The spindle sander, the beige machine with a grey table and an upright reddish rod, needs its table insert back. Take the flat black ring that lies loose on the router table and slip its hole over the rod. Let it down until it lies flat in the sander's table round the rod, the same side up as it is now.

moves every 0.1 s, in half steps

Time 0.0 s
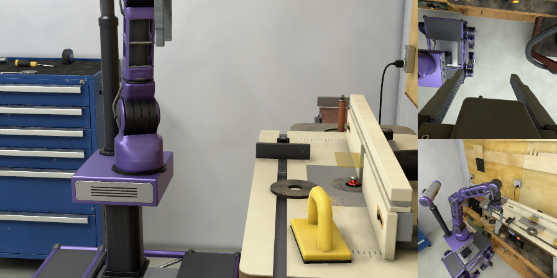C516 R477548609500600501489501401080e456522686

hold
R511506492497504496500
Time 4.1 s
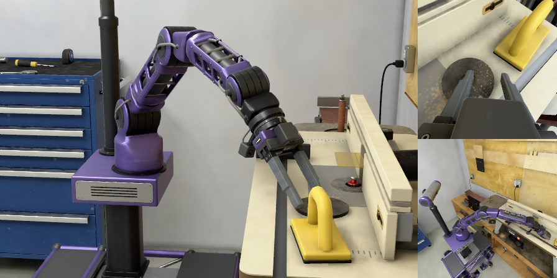C516 R546608527542570443419500441047e483554644

R501510504
R503514504
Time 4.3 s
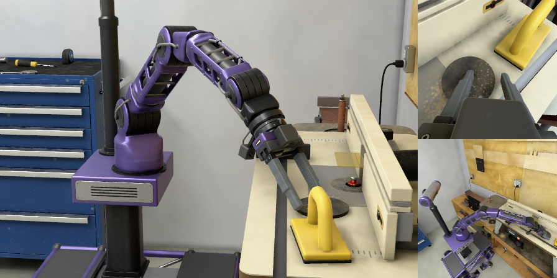C516 R546609528542570442419500441047e483554644

R502516502
R500512500
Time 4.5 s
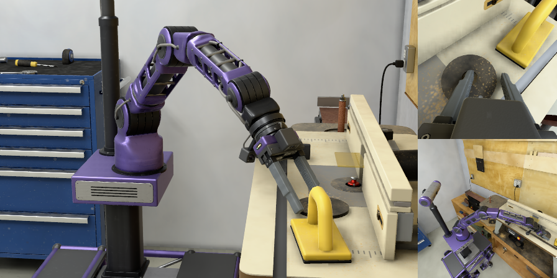C516 R546611528542571443419500441047e483554644

hold
hold
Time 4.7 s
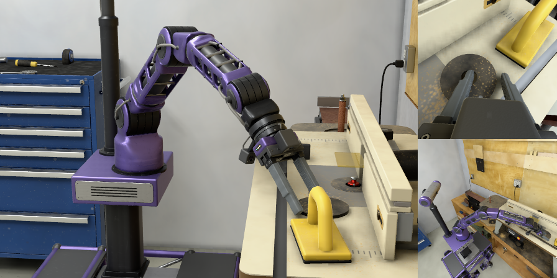C516 R546611528542570442419500441047e483554644

R500500500500500500483
hold
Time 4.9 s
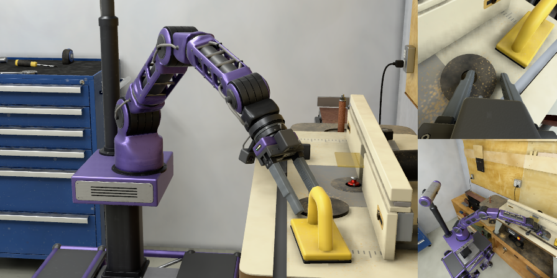C516 R546611528542570442419500441037e483554644

hold
hold
hold
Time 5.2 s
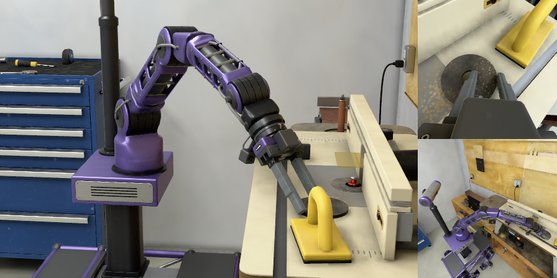C516 R546611528542570442419500441033e483554644

R500494500500500500495
R500488500
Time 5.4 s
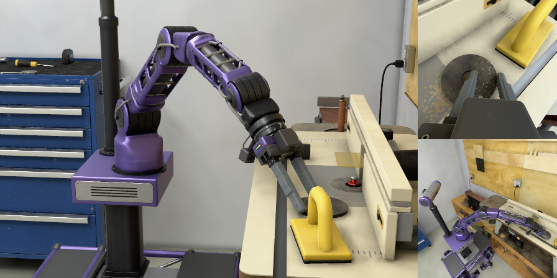C516 R546610528542570443419500441033e483554644

R500484500
R500484500
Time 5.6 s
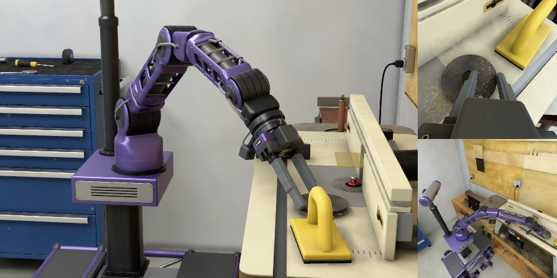C516 R546609528542570442419500441033e483554644

R500490500
hold
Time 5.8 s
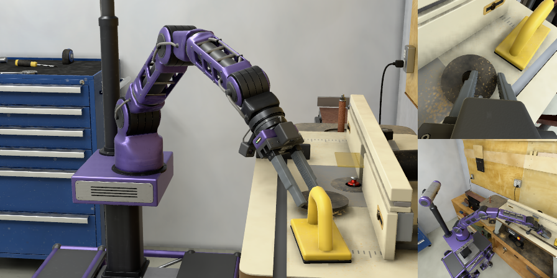C516 R546608528542570442419500441033e483553644

hold
R465500527500490500500
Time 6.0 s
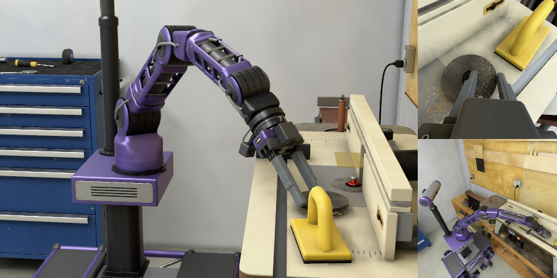C516 R546608528542571443420500441033e483554644

R429500555500480500500
R417494563500478500500
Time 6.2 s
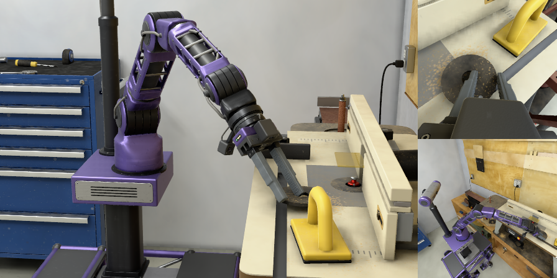C516 R536607535547570446425500434033e474546648

R428504561502480502500
R435504553502482502500
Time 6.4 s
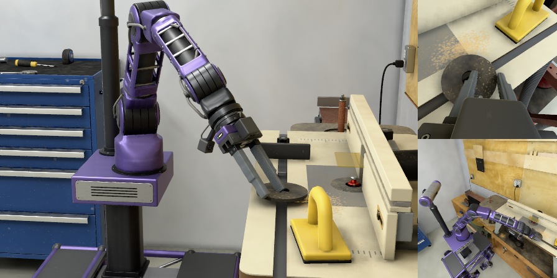C516 R528608541550570450429500429033e466540651

R443502544500486500500
R463508530
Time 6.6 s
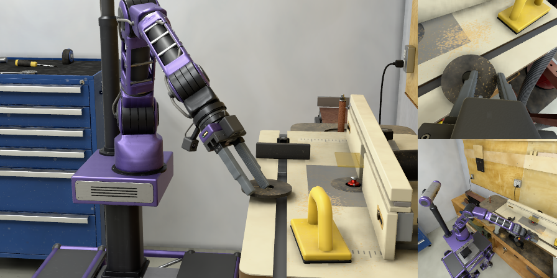C516 R523608546552570452432500426033e459537654

R476510521
R484514513
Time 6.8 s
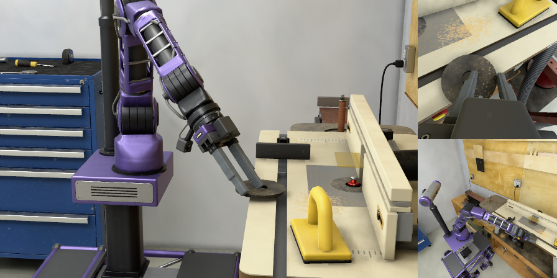C516 R521610548552570452433500426033e457536656

R489514506500500502512
R496510503
